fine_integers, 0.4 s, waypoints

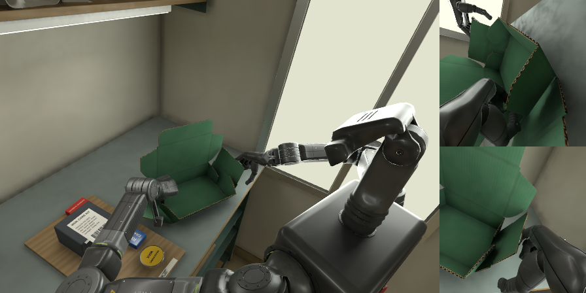R 450 -172 937, 13 29 -95, 99 0 13, 47, tips 15 4 124, 15 89 124, 6 43 74, -10 40 66, -22 39 60. L 541 123 881, 54 -4 -84, 5 100 -1, 0, tips 18 -37 105, 19 -51 108, 7 -45 63, -10 -43 56, -22 -42 50. Base. Camera -60 447 1621, 59 -56 -58, -60 -79 14
44971,-17159,93708,-21027,-21346,-4504,4689,1487,429,12369,1471,8900,12424,626,4336,7427,-1013,4017,6594,-2152,3888,5980,54076,12272,88083,674,25733,-304,0,1837,-3724,10539,1920,-5115,10768,661,-4460,6268,-983,-4281,5581,-2191,-4182,5043,0,0,0

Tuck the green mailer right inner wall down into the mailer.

42828,-13230,93286,-20519,-22192,-8542,4642,1491,418,12368,1483,8884,12430,678,4388,7399,-1018,4036,6588,-2127,3890,5981,54253,12437,86894,687,25829,-209,0,2146,-6132,8903,2525,-2895,8834,661,-4463,6260,-994,-4303,5575,-2155,-4185,5033,0,-2,-1
